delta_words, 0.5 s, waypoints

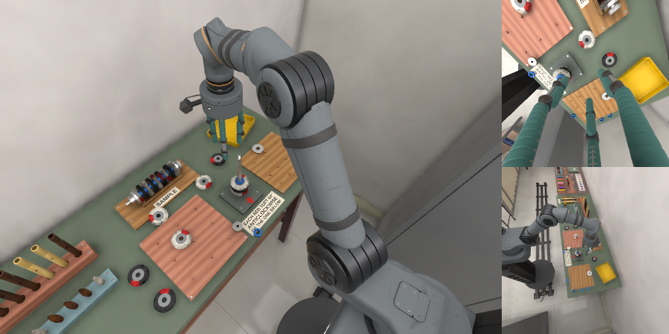R -58 561 503, 2 100 -1, -85 2 52, 67. Base. Camera 726, 2 80 60, 100 -2 0

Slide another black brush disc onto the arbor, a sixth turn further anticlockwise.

R left 41 down 87 away 71 ccw 18 tipleft 1 B500501500
